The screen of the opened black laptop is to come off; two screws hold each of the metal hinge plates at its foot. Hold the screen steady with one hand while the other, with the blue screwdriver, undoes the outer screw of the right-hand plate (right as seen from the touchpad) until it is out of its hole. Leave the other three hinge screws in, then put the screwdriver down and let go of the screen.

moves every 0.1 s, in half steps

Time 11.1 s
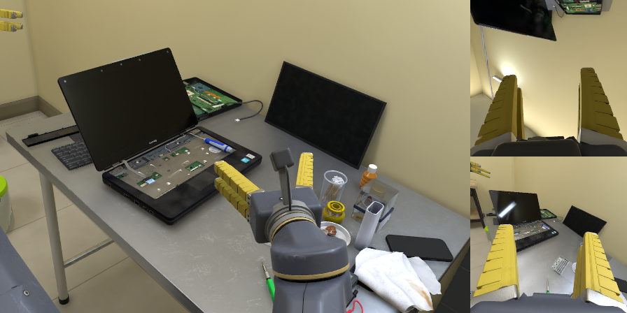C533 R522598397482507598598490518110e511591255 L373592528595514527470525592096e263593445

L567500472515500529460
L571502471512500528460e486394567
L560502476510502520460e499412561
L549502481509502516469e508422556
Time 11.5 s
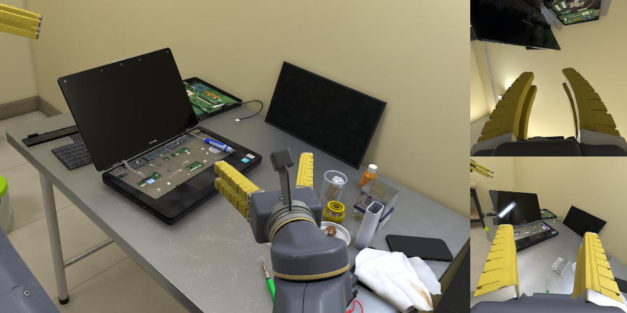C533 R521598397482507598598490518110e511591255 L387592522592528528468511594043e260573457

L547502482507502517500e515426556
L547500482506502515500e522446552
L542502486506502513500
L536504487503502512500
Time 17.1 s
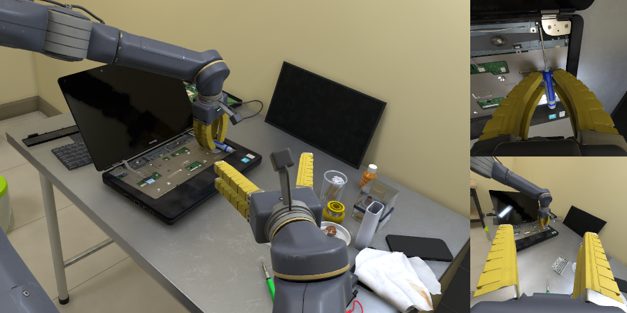C533 R522598397482507598598490518110e511591255 L500661518510598516556481581016e418578475

hold
hold
L498506499500500500493
hold
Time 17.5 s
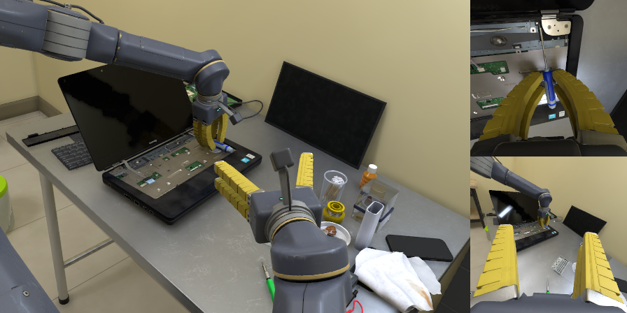C533 R521598397482507598598490518110e511591255 L500661518511598516556480581015e418578476

hold
hold
hold
hold
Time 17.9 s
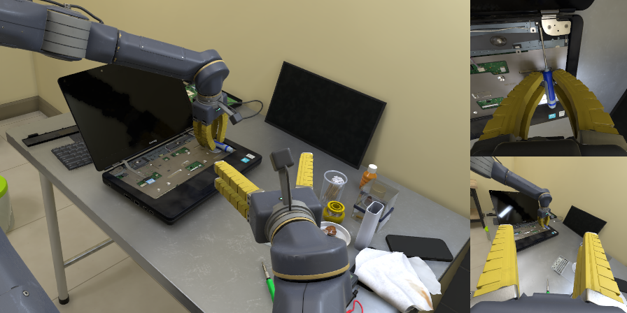C533 R521598397482507598598490518110e511591255 L500661518511598516555480581015e417578476

L498508501501500502504
hold
hold
L498496499
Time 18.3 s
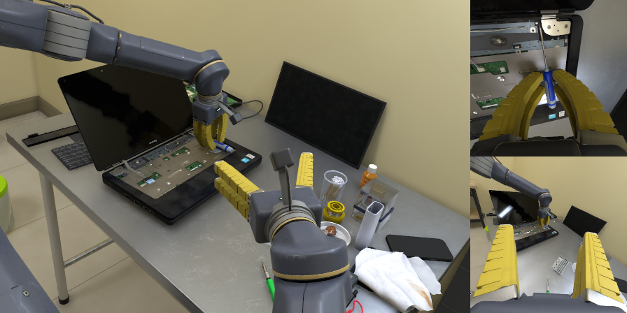C533 R521598397482507598598490518110e511591255 L500661518511598516556480581015e418578476

L497482497
L495468491498494501500
L489462484498486501500
L476466468498472501500e456494536
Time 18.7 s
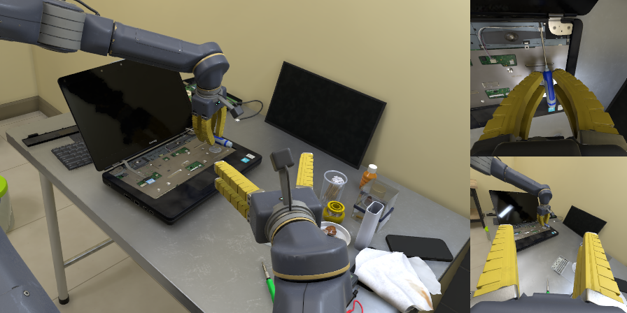C533 R522598397482507598598490518110e511591255 L499654515509598517549480585015e414576481

L465474452500460500500
L464496450500458500500
L470514457498464501500e481500512
L478528469499474502500e492504502
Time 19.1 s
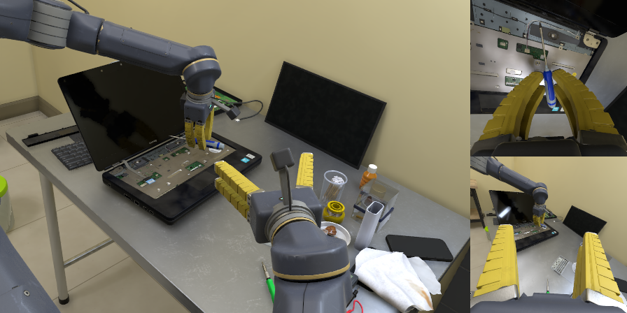C533 R522598397482507598598490518110e511591255 L492654505505598519524480595014e405577486

L487528483501484502500
L493526490498492501500
L496522495
L499518498
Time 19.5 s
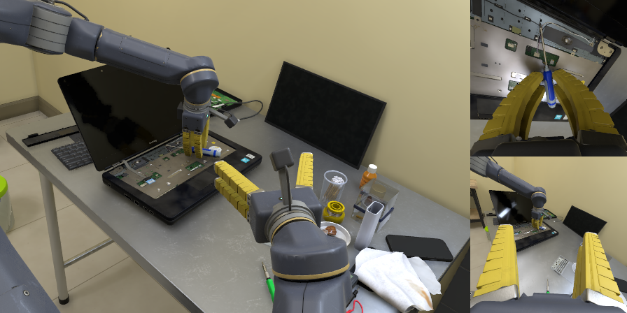C533 R521598397482507598598490518110e511591255 L490660503503598519519481596014e405579485

L500514500
L500508500
hold
hold
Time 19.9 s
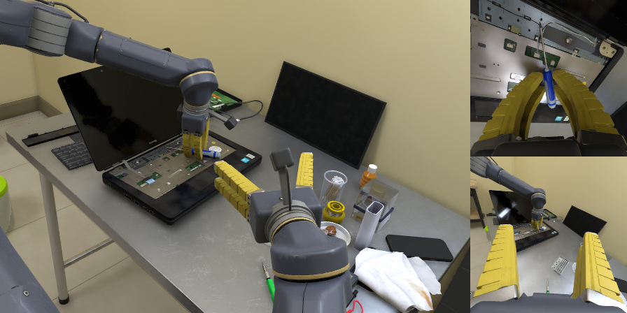C533 R521598397482507598598490518110e511591255 L490661503503598519518481596015e405580485

L500500500500500500500
hold
hold
hold
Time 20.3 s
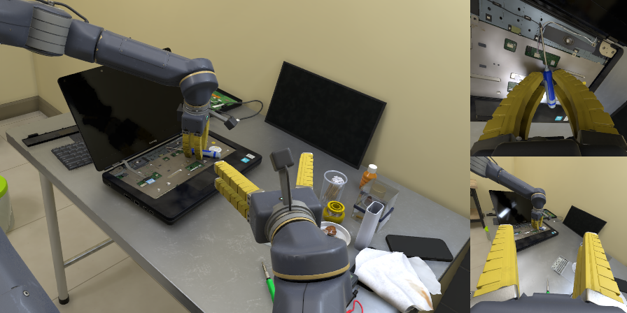C533 R522598397482507598598490518110e511591255 L490660503503598519518481596014e405580485

L500500500
hold
hold
hold
L500500500500500500512
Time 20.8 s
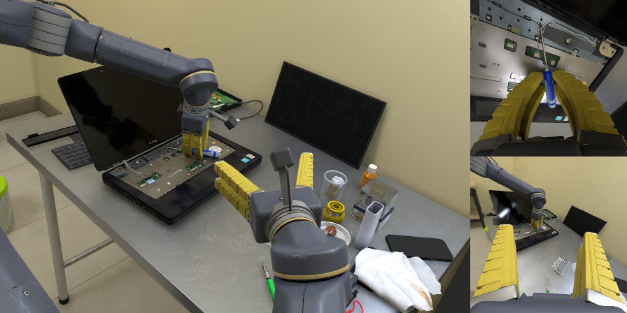C533 R522598397482507598598490518110e511591255 L490660503503598519518481596014e405580485

hold
hold
hold
hold
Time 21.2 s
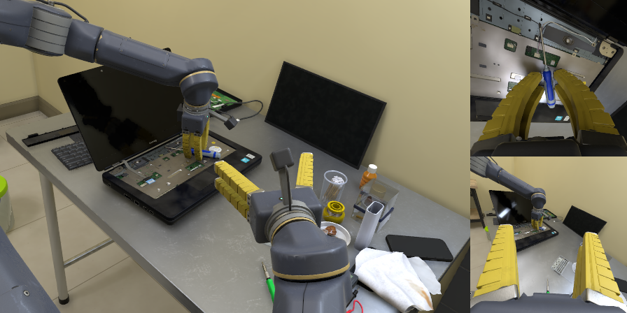C533 R522598397482507598598490518110e511591255 L490660503503598519518481596025e405580485

hold
hold
hold
R505502509492500509460 L497482497
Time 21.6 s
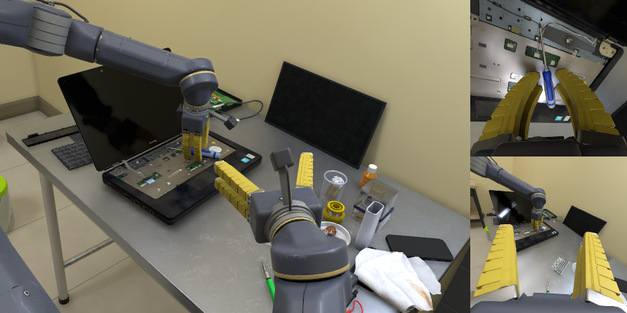C533 R522598397482507598598490518110e511591255 L490660503503598519518481596027e405580485

R511504517482502518460 L494464493
R520506525479504521460e553440524 L489460497
R524510531480506523500e548454534 L485466498
R525510536480506523500e545462541 L487468500
